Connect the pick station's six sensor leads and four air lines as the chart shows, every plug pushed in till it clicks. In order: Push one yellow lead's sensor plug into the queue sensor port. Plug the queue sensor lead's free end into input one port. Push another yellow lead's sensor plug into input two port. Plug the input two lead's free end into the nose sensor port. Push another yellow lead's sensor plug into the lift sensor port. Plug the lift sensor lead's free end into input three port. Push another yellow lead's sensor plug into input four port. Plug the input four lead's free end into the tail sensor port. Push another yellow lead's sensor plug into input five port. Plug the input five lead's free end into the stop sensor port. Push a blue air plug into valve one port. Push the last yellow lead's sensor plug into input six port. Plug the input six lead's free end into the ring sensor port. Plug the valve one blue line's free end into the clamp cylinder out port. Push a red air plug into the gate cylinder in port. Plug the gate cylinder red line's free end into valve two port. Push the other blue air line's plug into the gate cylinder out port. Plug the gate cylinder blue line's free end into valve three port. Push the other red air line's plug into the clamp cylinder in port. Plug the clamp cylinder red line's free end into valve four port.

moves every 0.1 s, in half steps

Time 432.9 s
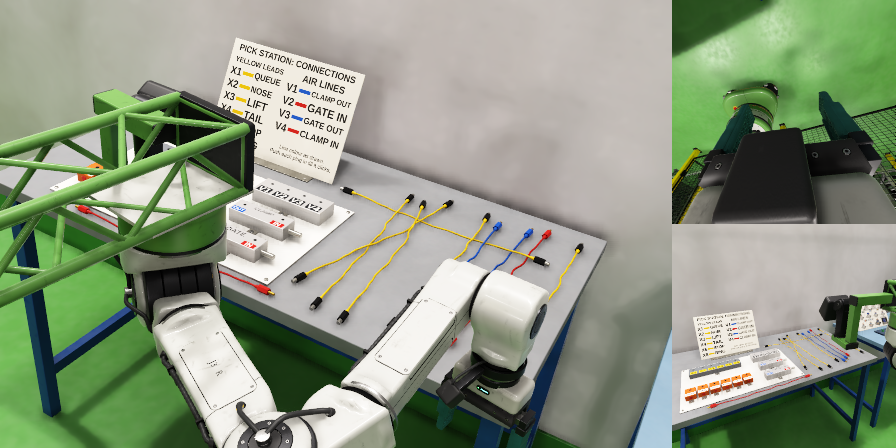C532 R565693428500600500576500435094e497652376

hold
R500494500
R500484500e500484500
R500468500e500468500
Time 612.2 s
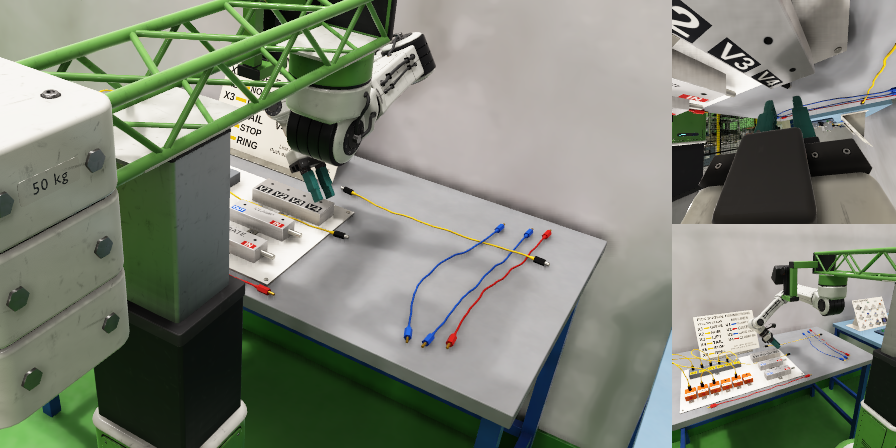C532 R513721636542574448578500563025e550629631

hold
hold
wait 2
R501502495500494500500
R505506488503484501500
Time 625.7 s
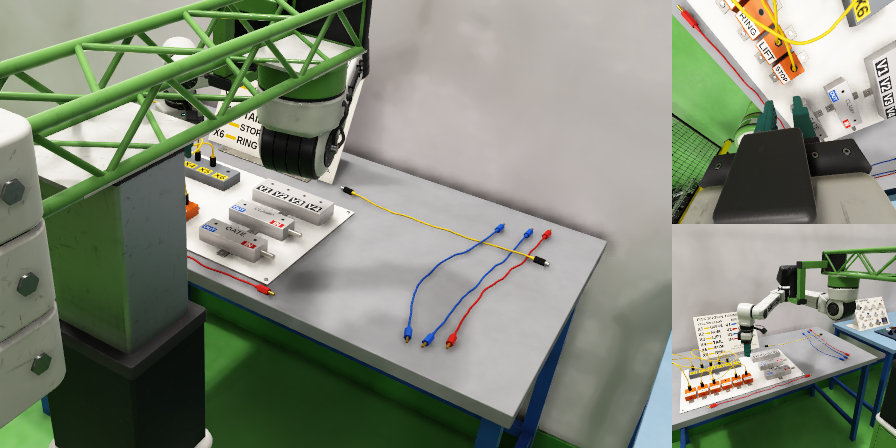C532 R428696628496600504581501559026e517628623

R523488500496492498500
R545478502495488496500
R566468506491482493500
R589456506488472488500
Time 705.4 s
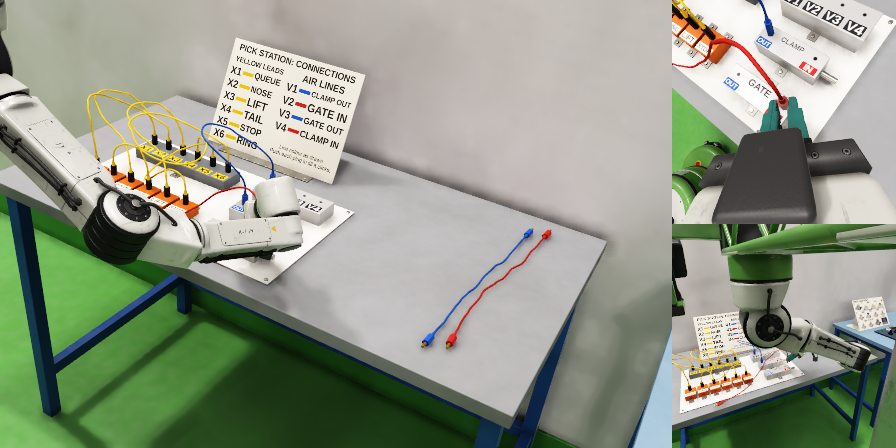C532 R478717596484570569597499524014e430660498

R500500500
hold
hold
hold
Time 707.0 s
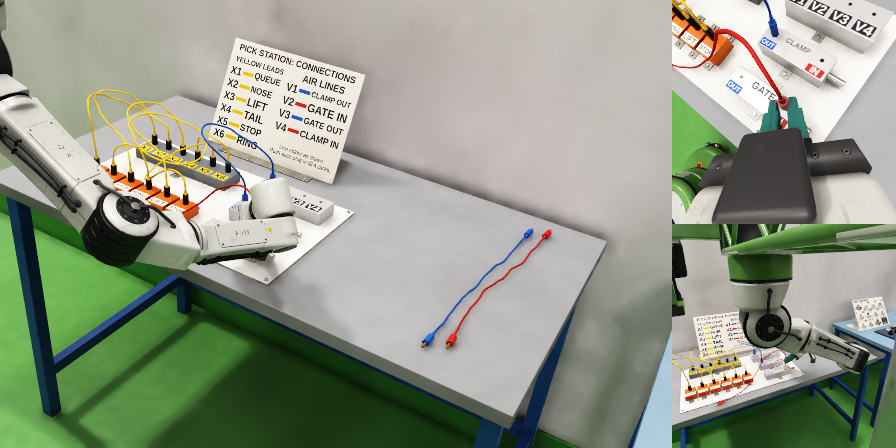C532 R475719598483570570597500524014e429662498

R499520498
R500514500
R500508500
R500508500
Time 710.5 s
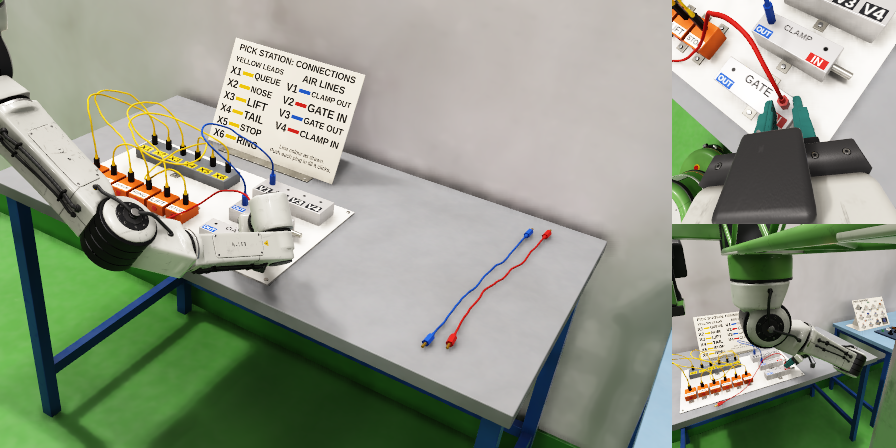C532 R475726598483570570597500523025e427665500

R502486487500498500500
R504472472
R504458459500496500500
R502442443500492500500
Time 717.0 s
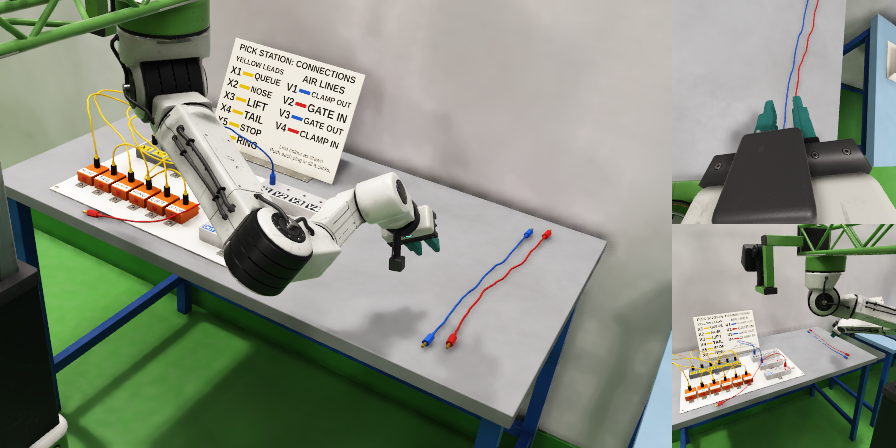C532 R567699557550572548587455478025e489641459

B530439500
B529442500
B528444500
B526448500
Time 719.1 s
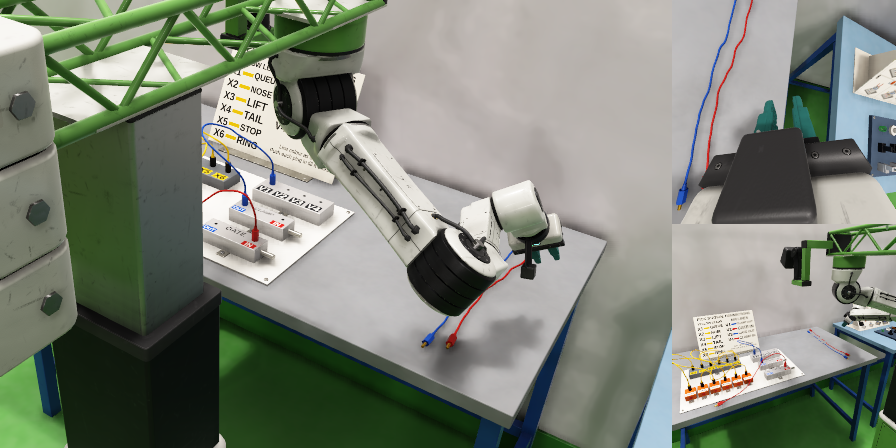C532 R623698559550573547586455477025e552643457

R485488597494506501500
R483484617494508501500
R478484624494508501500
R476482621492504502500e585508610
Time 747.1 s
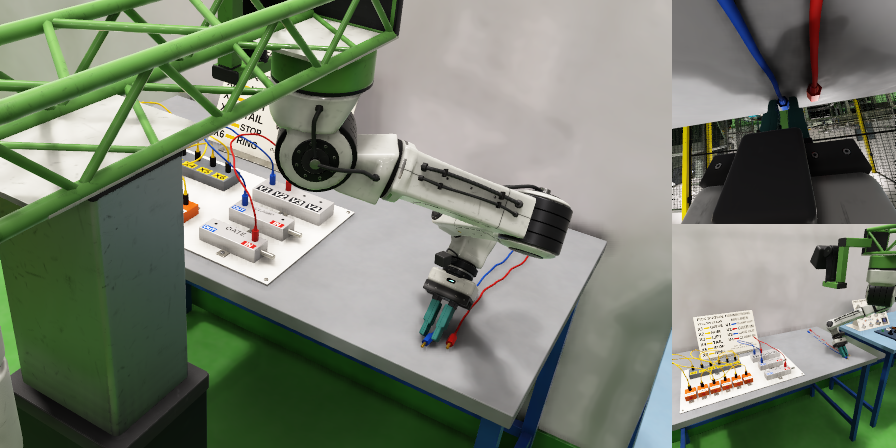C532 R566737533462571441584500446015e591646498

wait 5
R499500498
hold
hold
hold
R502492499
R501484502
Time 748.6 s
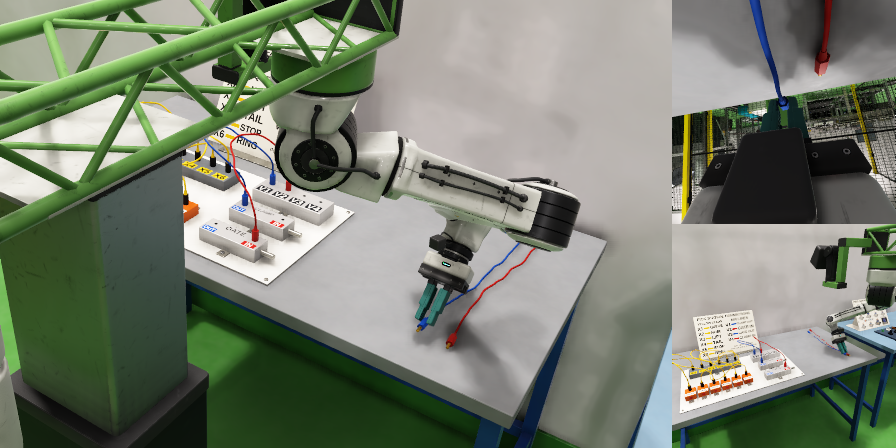C532 R561727536463572442584500446014e592641496

R416454523505500497500e505480516
R396462528505502497500
R382468527505502497500
R375470529507500496500
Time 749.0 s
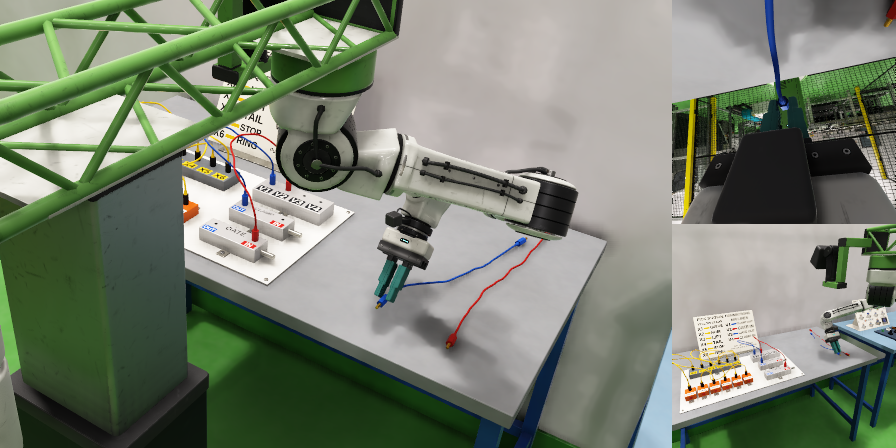C532 R539719541465576445584499446014e592640501

R372472531507500496500
R372472531508500498500
R374472530508500498500e477518576
R374472530509500495500
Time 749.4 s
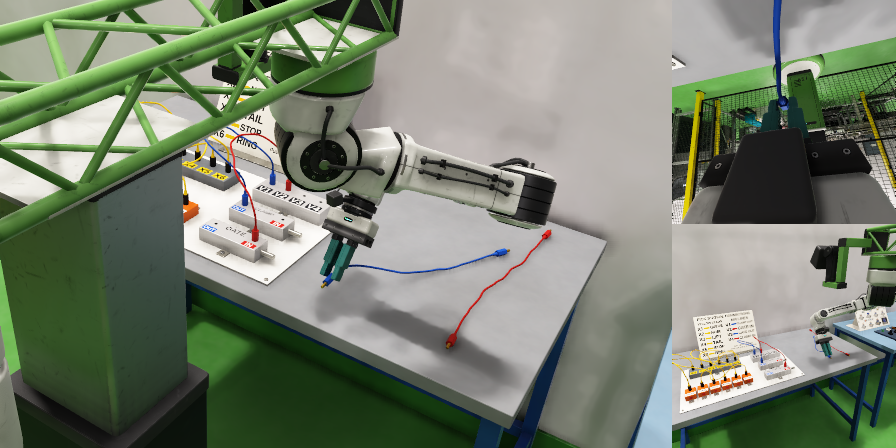C532 R512713548468580449585499447014e589644515

R377472539514500492500
R382470548519500489500
R391470559528500484500
R397472569535500480500
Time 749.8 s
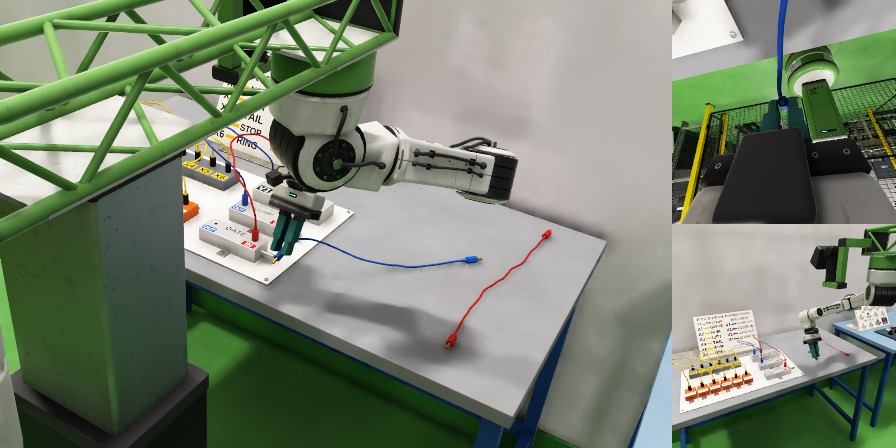C532 R490708557476588460585499447014e578646537

R401472581543498475500
R406470589548498472500e398464627
R411472594552498470500e382458620
R416476593555498468500e371456608
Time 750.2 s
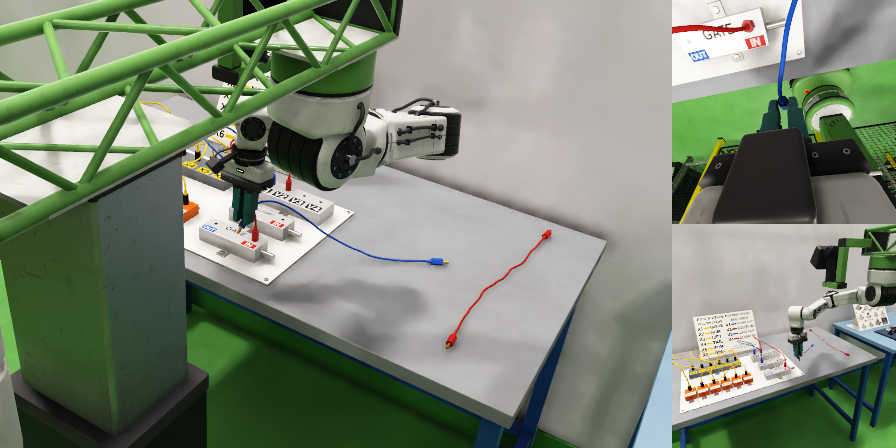C532 R468701577498600495585499448014e557640563

R420482586558498464500e360460593
R425488581559498463500e353466577
R432496577560498465500e349472558
R440504572560498465500e352484540
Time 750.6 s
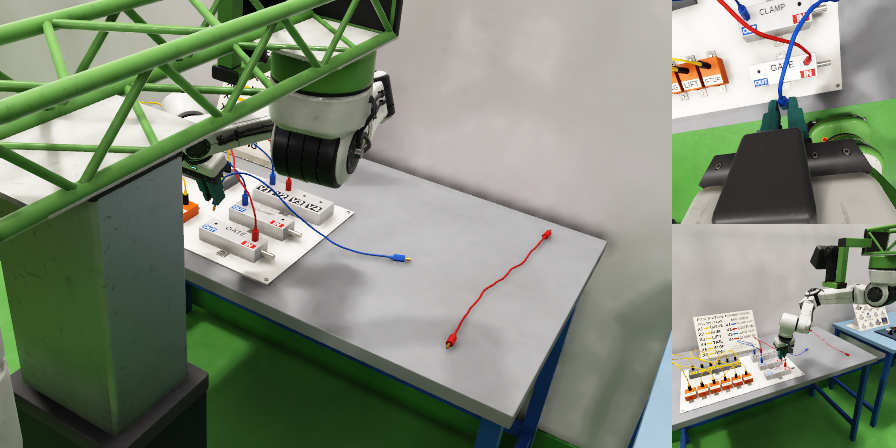C532 R452700593523590536586499448014e526632580

R454514568555500468500e374496523
R472526567545500474500e401506509
R493540564531500482500e440514500
R508552558521498488500e470522497
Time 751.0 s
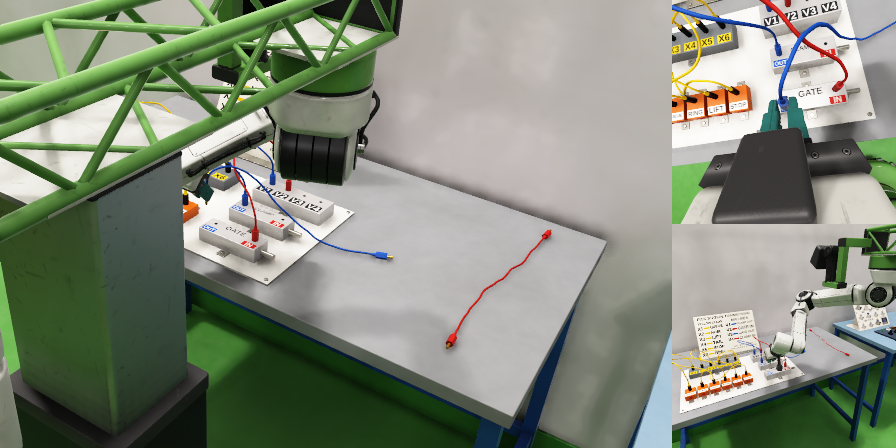C532 R446707606536572559585499448014e505633583

R517556548e493524495
R520556535e501524495
R518544522
R511532510
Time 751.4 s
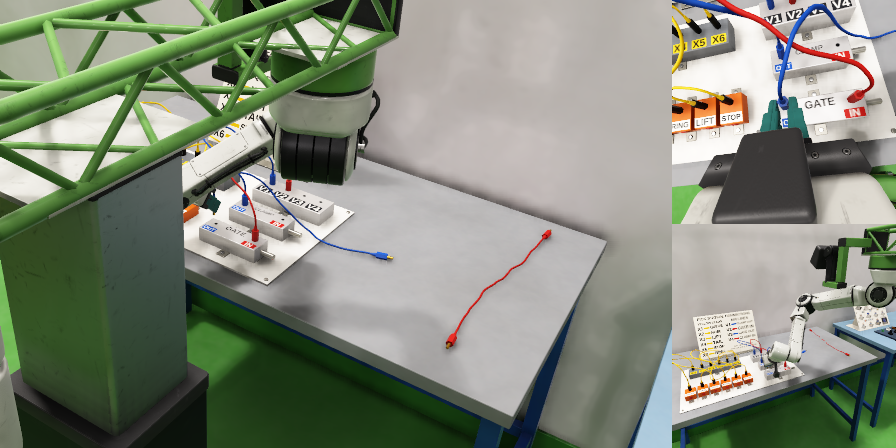C532 R449716612537570561586499449014e504638582

R502518503
R501508502
hold
hold
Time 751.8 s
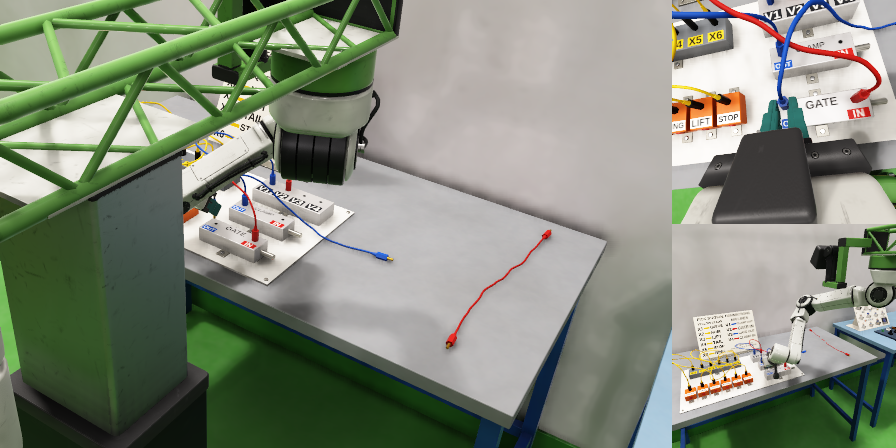C532 R449719613537570561586499449014e504640581

hold
hold
hold
hold
hold
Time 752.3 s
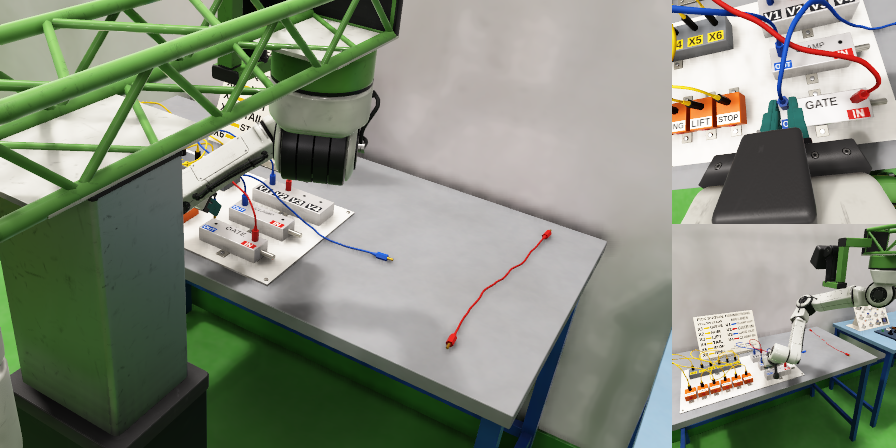C532 R449719613537570561586499449014e504640581

R502500496
R503502494
R503504494502500499500
R504504495
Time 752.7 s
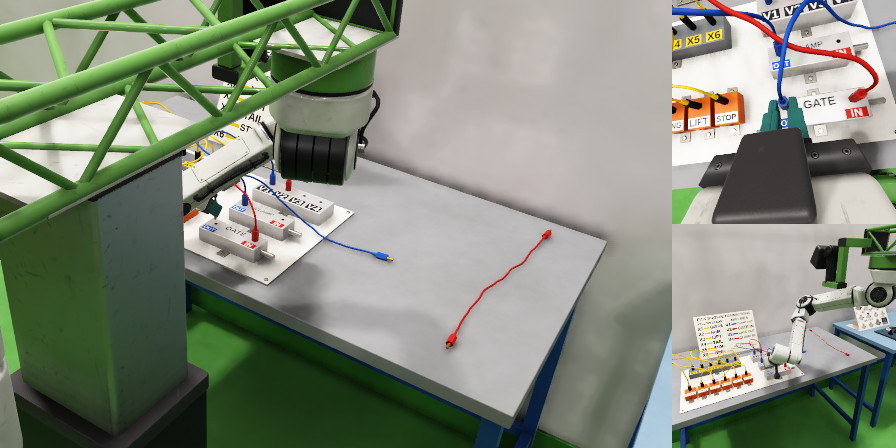C532 R450720612537569562586499449014e504640581

R502506496
R501508497
R499508498
R500506500
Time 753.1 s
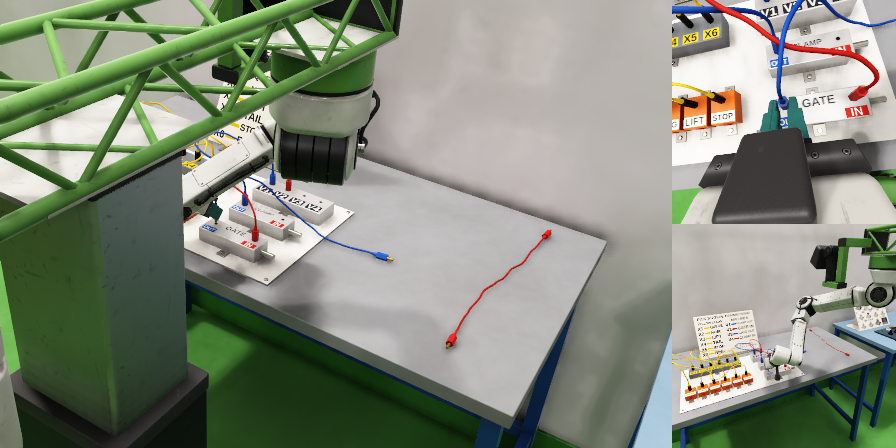C532 R450721611537569562586499449014e504641581

R500506500
R500508500
R500508500e496500500
R500508500e494498501
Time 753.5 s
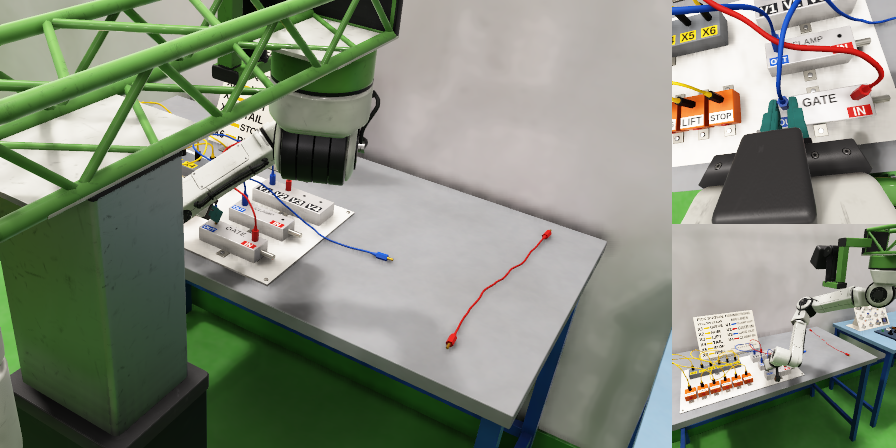C532 R450723612538569562586500449014e504642581

hold
hold
hold
R499512498
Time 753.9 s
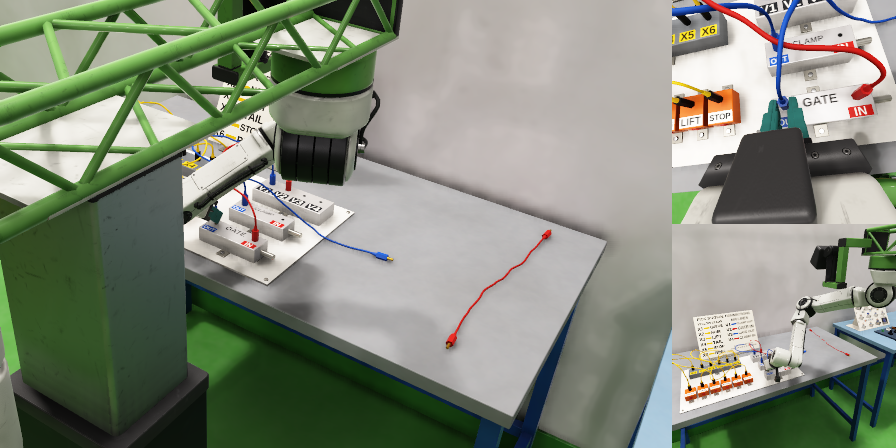C532 R450723612538569562586499449014e503642581

R499520498
R500526500
R502526499
R501524497
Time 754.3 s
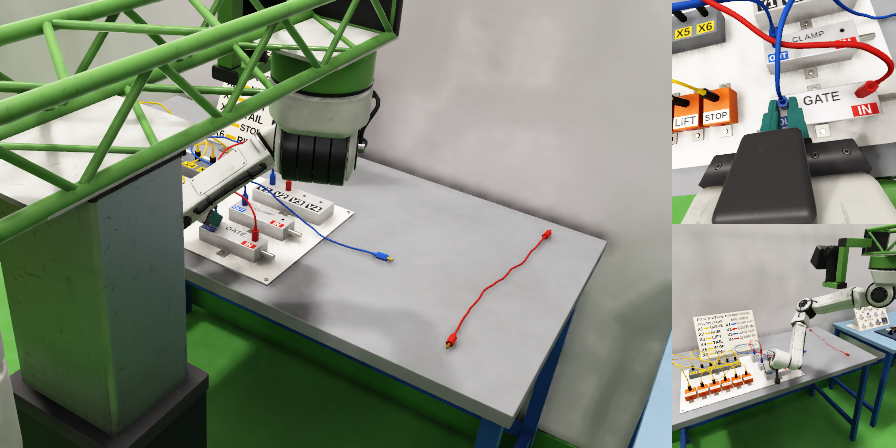C532 R450726612538568563586500448014e502644580

R501516497
R501510497
R501504497
R501500497
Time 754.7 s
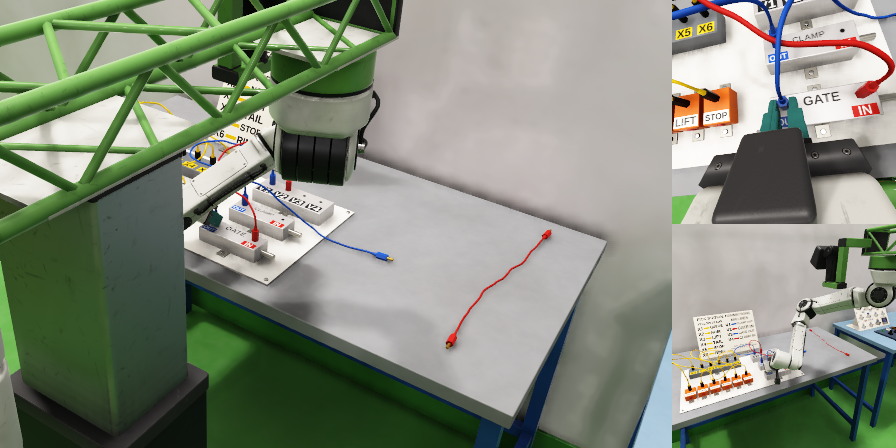C532 R450726612538568563586500449014e503644580

R499498498
R499496498
hold
hold
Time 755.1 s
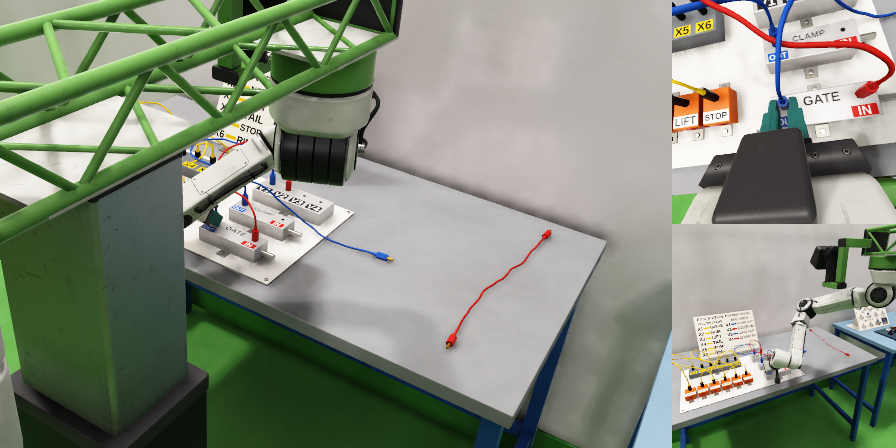C532 R450726612537569562586499449014e503644580

R500498500
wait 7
R500500500500500500511
hold
hold
hold
hold
hold
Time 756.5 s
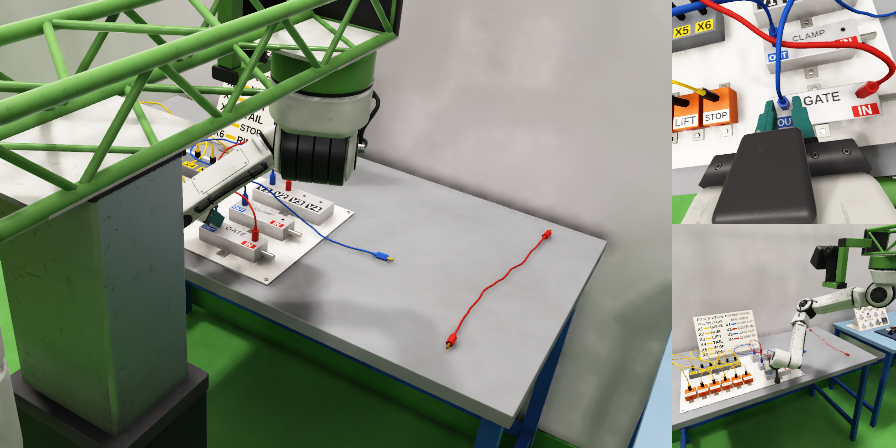C532 R450726612537569562586499449025e503644580

hold
hold
R498494492
R494486485
R487474478
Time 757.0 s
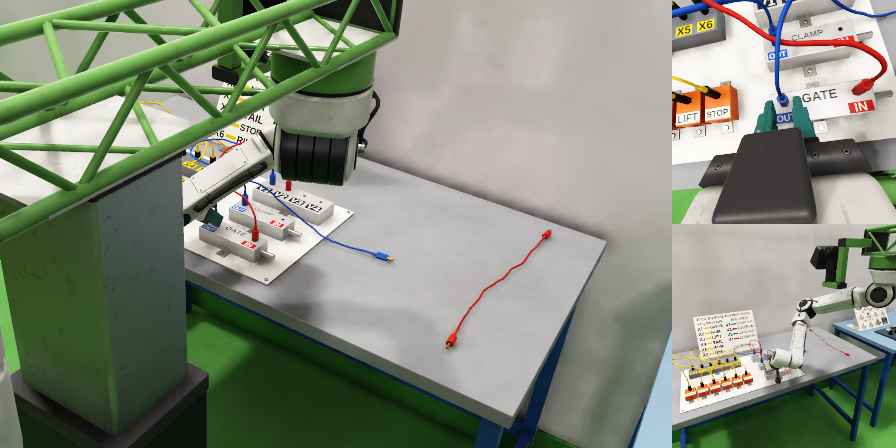C532 R449724610537569562586499449025e503644580

R481462467
R478448450497502502500e494482506
R483438436490504506500e504476507
R496428426478504513500e534478506
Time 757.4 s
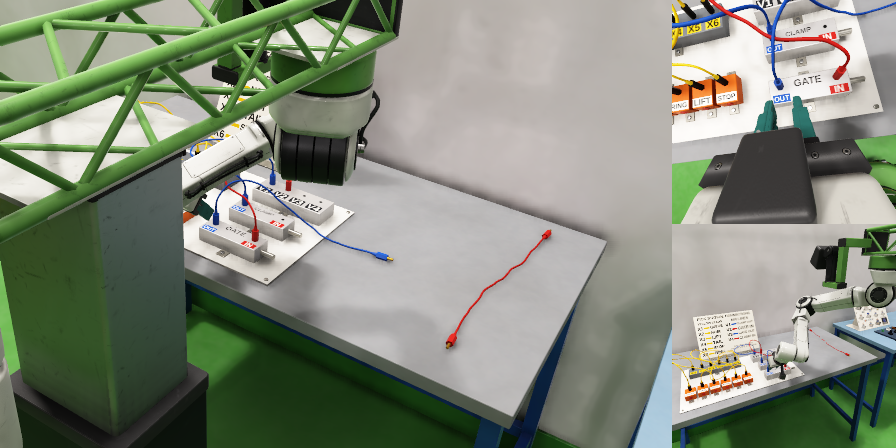C532 R446712598536574557585500448025e503641581

R513424419467508519500e563474505
R533424414456510528500e594454503
R548426412447510536500e626458489
R560436421444502535500e647478470
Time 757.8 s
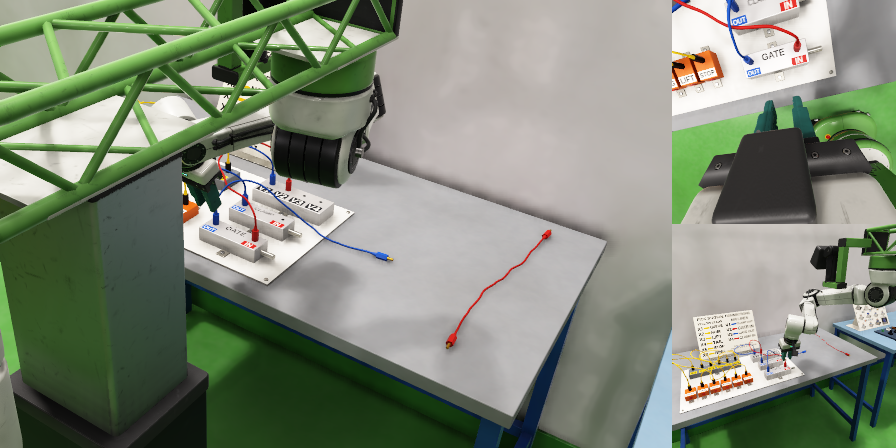C532 R453697580519594528582500443025e522633581

R567448440449492532500e650492452
R572462465457476525500
R578476487464460518500
R580490511474444511500
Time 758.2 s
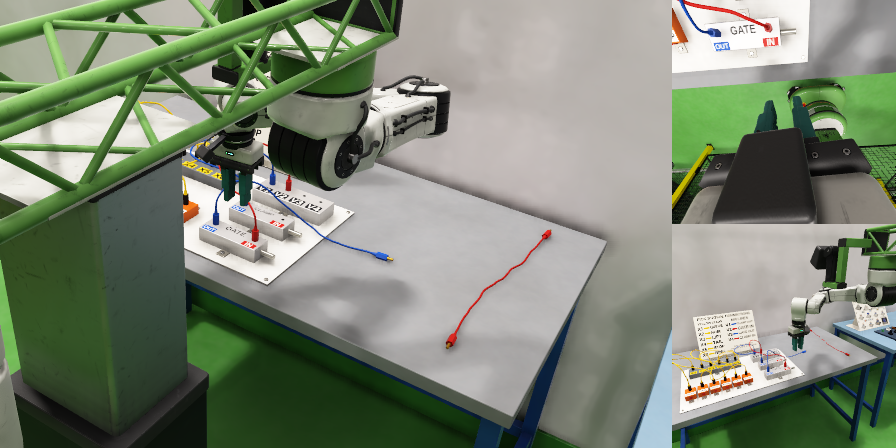C532 R469690575501600501593500463025e552631569

R583498528478434506500
R586502536480428502500
R587504537484426500500
R584504537485426497500
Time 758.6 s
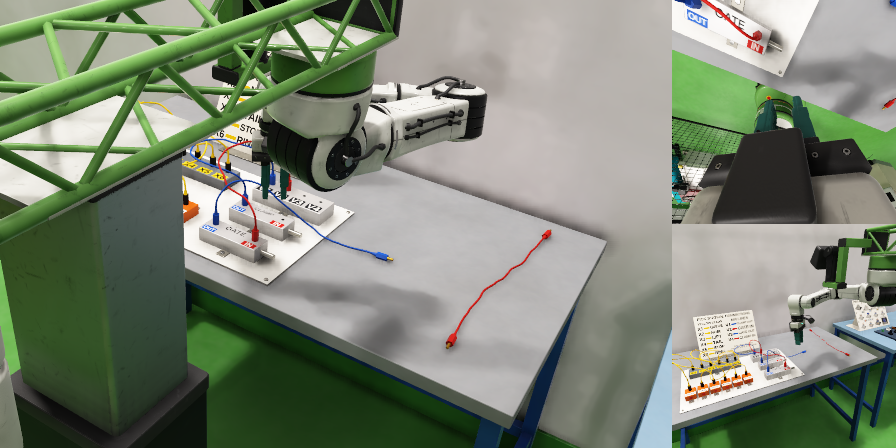C532 R487690582502599489599500515025e566627560

R584504537484426496500e520468486
R585504538484426493500e510466494
R587504537485426490500e509472495
R586504536487426489500e503476498
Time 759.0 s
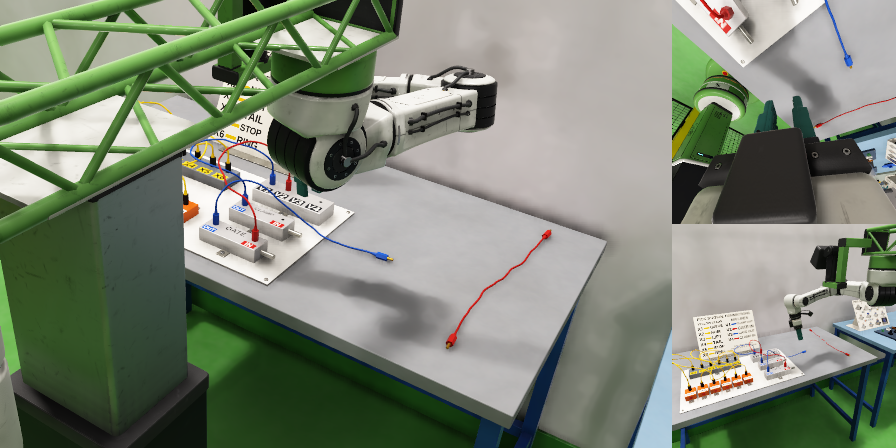C532 R505691590515597482577500564025e569621557

R587504537487426486500e505476497
R587504537489426485500
R582504538493426483500e507472496
R578508535494430482500e504474495
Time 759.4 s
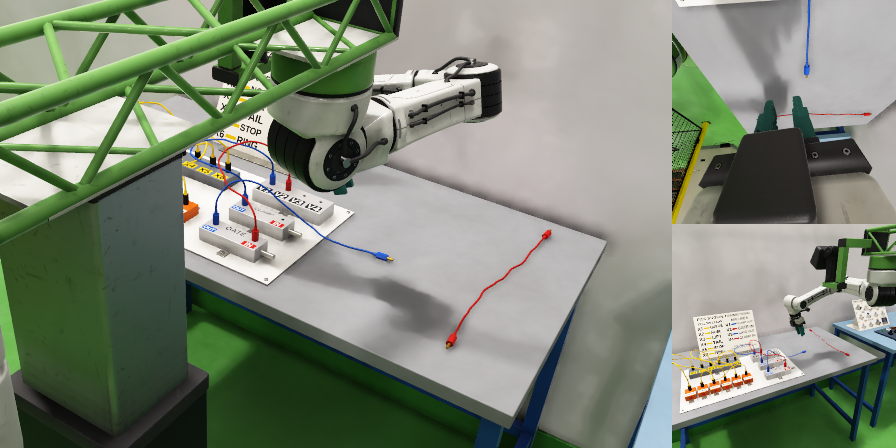C532 R523693598534593488533500594025e570616556

R569514534495438480500e502478499
R544528532496456473500e476498523
R518544527498472464500
R492556518497490463500
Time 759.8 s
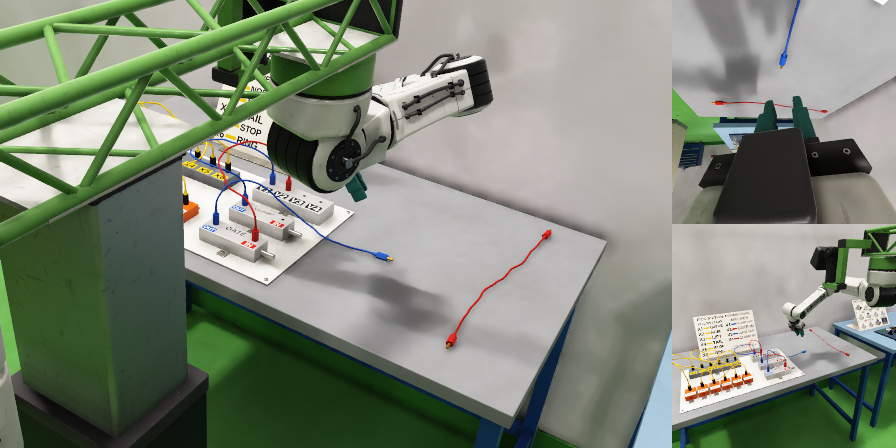C532 R531700604555583497505500600025e566615560

R479556512498504464500
R475550508499510470500
R479536503500510479500
R488520500500506488500
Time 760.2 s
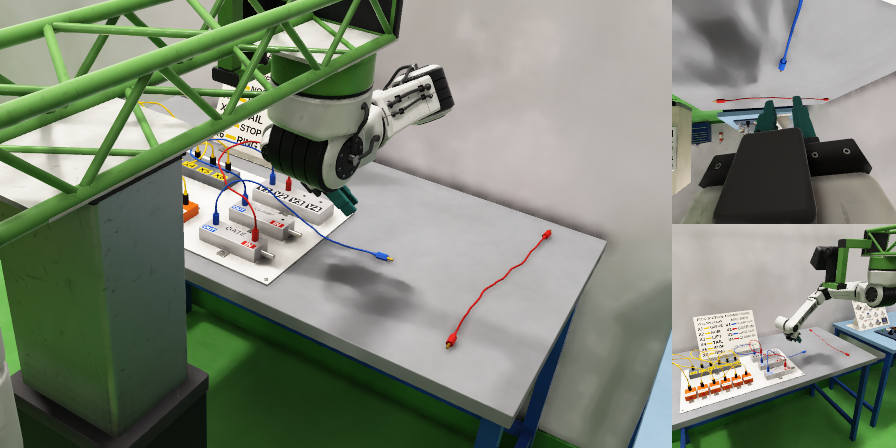C532 R527709606570571492512500599025e551625571

R496508500
R500502500
hold
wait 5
R501498502
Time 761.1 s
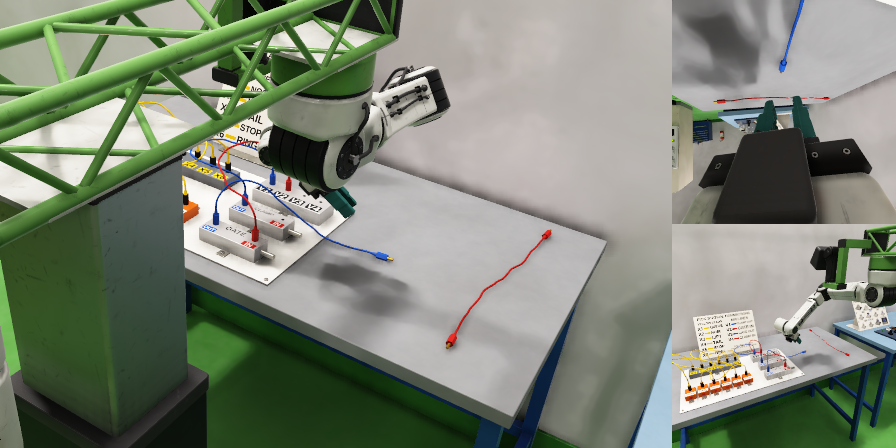C532 R527710606570571492512500599025e550626572

hold
hold
hold
R509506499500506500500
R521516500500514500500
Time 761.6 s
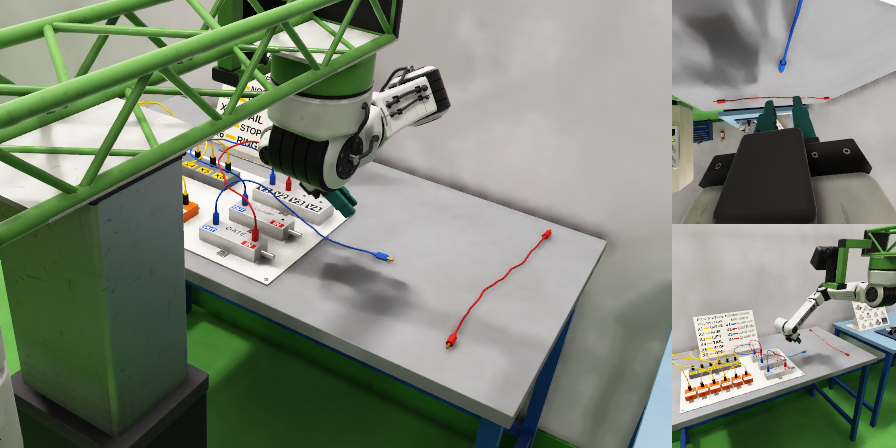C532 R528710606570571491513500599025e550626571

R541532499501524502500e512520488
R557544499501532502500e516526484
R565558497501532502500e513534486
R560568492501528502500
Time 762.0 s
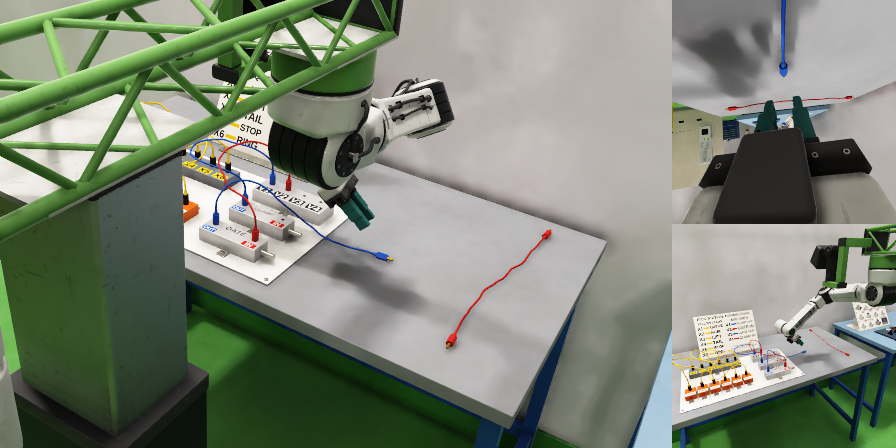C532 R538720606566571477533500594025e552632569

R550566490500518500500
R534562491500508500500
R519552493
R512540493
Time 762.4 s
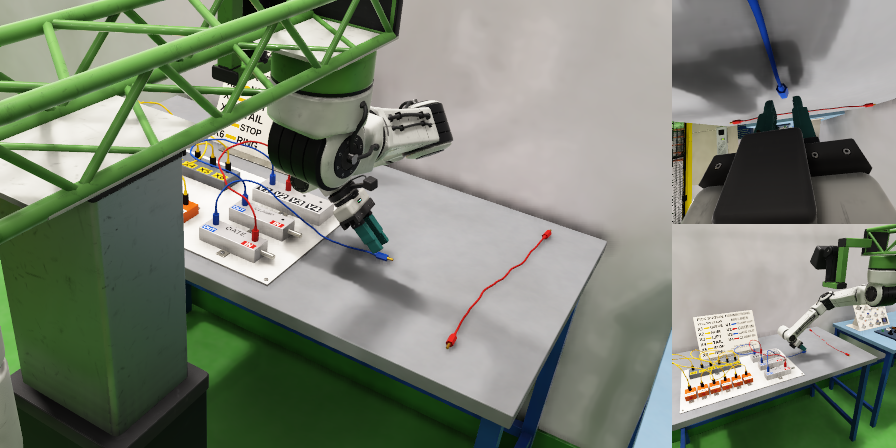C532 R547733604564571471542500591025e552641566

R505524497
R502512499
R500504500
hold
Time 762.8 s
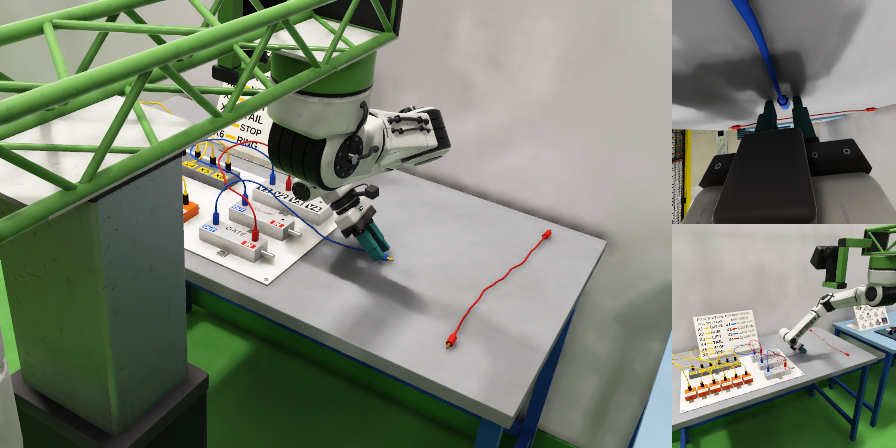C532 R547737604564572471541500591025e552643566

hold
R500498500500500500474
hold
hold
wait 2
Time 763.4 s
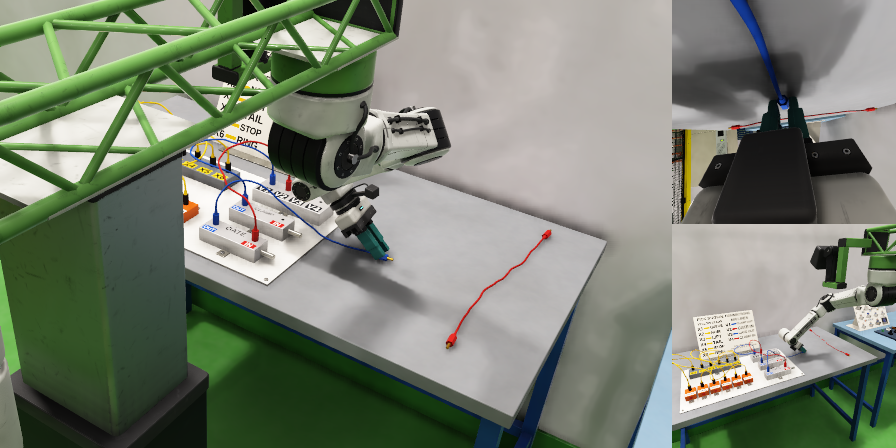C532 R547736604564572471541500591015e552643566

hold
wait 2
R497492499
R497482502
R493468509502500503500e507472505
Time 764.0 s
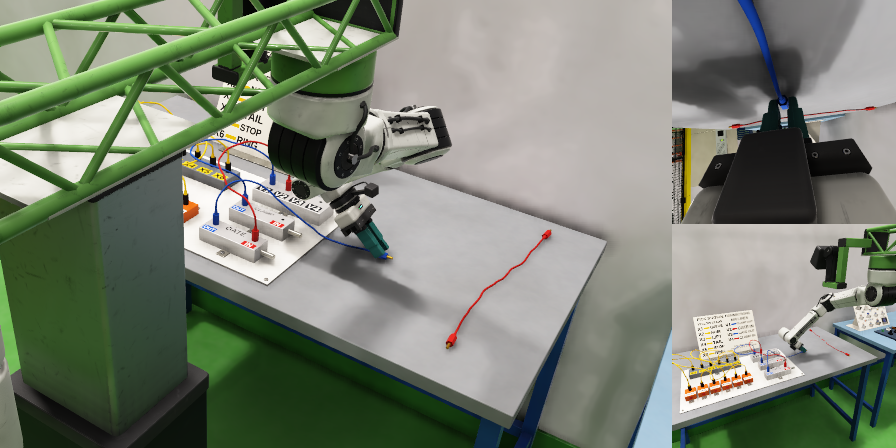C532 R547735604564572471541500591014e552642566

R488458519504500511500
R480446537510502522500
R475438552515502533500
R465432567520504546500
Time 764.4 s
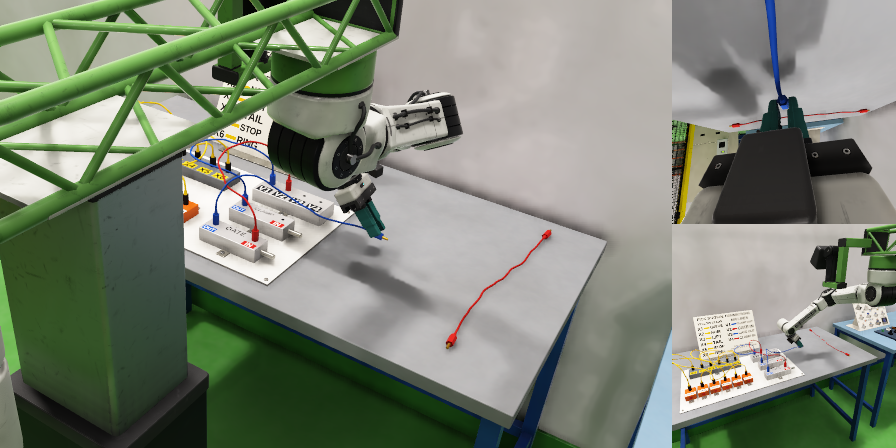C532 R543724611552582476542500591014e557634565

R458426575526506557500
R453414574531506561500e552466463
R450406569533508564500e554474454
R446408562534508566500e551494449
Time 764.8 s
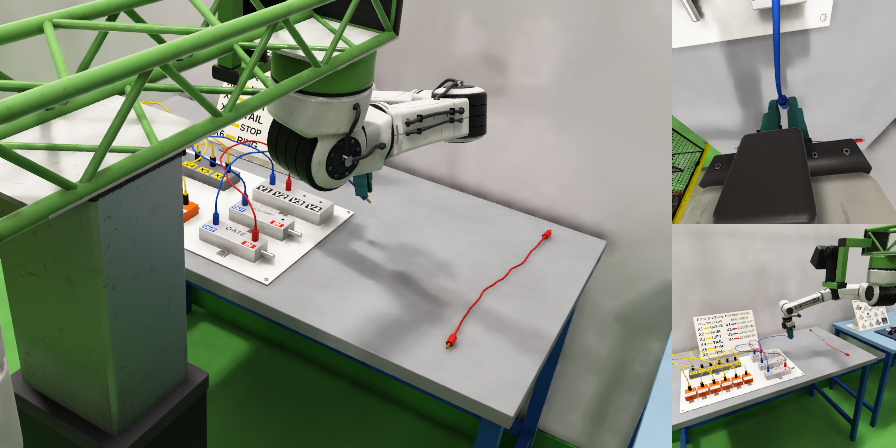C532 R533706627512599494546500589014e568627557

R446416555536508565500e546516448
R451438547536506565500e540542442
R454464541536506565500e530568441
R457496537535504560500e515586447
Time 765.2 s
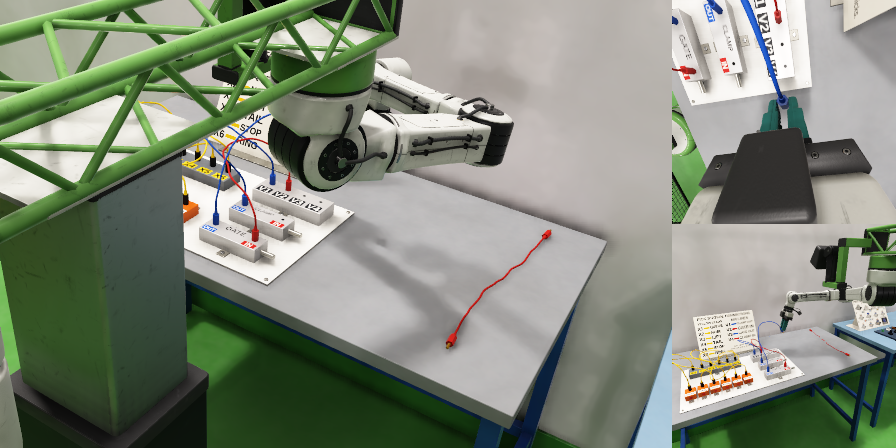C532 R523693637466592520550500586014e576635546

R455520533531502554500
R450542534524502541500
R446556534518502531500
R443568533510502517500
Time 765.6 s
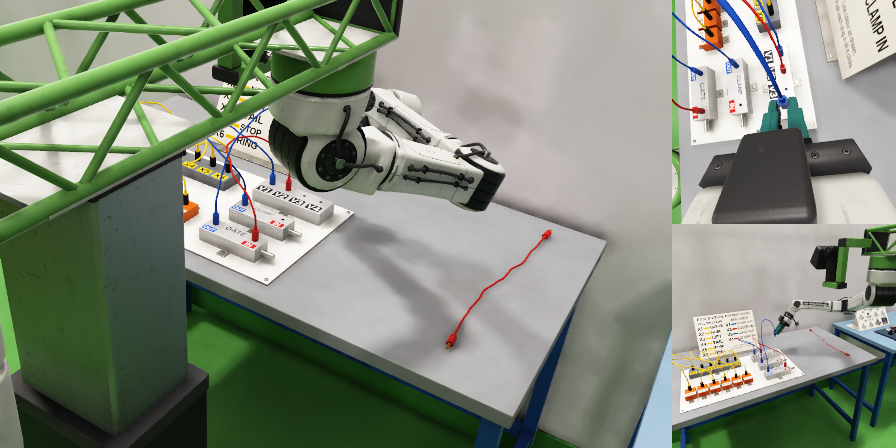C532 R513700645440572535551500586014e572653541

R446572531504502507500
R452568526503500501500e459528529
R464562518e465520523
R481548511
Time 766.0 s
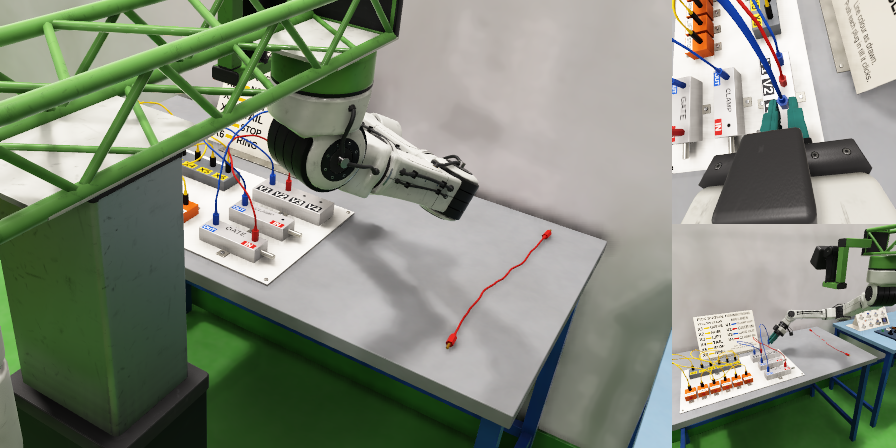C532 R503714650438569537552500586014e563660547

R489534504
R497518502
R497510499
hold
